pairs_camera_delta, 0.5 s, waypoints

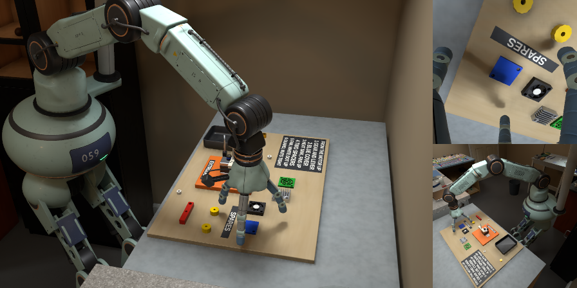R 72 160 1060, 4 85 52, 26 -51 82, 142, tips 0 -82 147, 71 41 147, -71 41 147. Base. Camera 717, -3 -87 -49

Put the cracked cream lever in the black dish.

position x=-2 y=-32 z=-5 rotation rx=+0.3 ry=+7.5 rz=+4.3 grip=-20 thumb thumb_x=+0 thumb_y=+14 thumb_z=+0 index index_x=-12 index_y=-7 index_z=+0 middle middle_x=+11 middle_y=-6 middle_z=+0 | base forward=+0 left=+0 turn_left=+0.0
